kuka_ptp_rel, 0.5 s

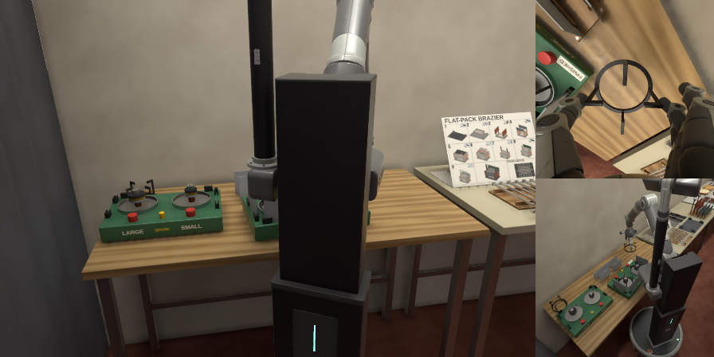R joints -4 38 1 97 -15 51 5, 634 46 193, 1 0 -100, 97 -23 1, 122, tips 0 -76 176, 30 97 175, 0 70 179, -30 95 176. Torso joints 908. Base. Camera -921 -193 656, 87 35 -36, 36 -93 -3

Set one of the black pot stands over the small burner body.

PTP_REL {A1 -10.14, A2 -8.39, A3 0.42, A4 10.81, A5 0.49, A6 -2.82, A7 12.20}
GRIP(106.9)
